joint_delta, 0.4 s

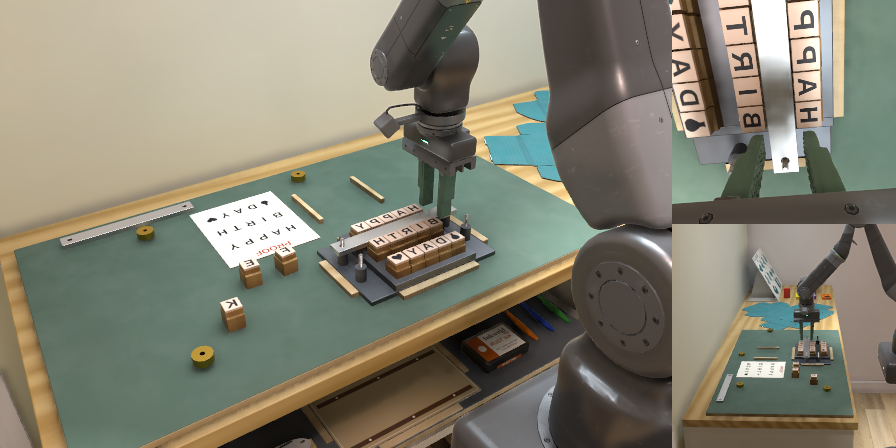R joints 5 38 100 0 42 -95, 484 -100 66, 0 0 -100, 100 1 0, 32. Torso joints 482. Base. Camera -143 423 528, 74 -42 -52, -51 -86 -3

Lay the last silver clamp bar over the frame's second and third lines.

R442490437500573557507 B500500500
